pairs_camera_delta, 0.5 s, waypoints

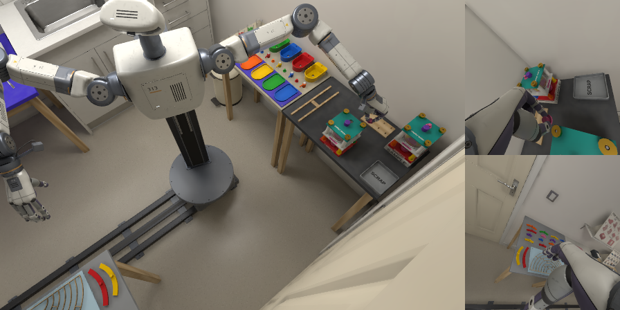R -621 150 950, 6 47 88, 30 83 -46, 96, tips 15 -12 123, 21 106 124, 4 106 125, -13 107 122, -28 104 102. L 602 -155 1240, 7 46 88, -97 -19 17, 2, tips 16 -34 124, 16 -57 126, 6 -45 63, -10 -42 56, -22 -41 51. Base. Camera 1276, -6 -47 -88

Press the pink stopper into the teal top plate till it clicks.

R: position x=+0 y=+0 z=+0 | L: position x=-52 y=-19 z=+50 rotation rx=+1.0 ry=+6.9 rz=+13.7 grip=-2 thumb thumb_x=+0 thumb_y=-11 thumb_z=-4 index index_x=+2 index_y=+11 index_z=-4 middle middle_x=+0 middle_y=+0 middle_z=+0 ring ring_x=+0 ring_y=+0 ring_z=+0 little little_x=+1 little_y=+1 little_z=+1 | base forward=+0 left=+0 turn_left=+0.0
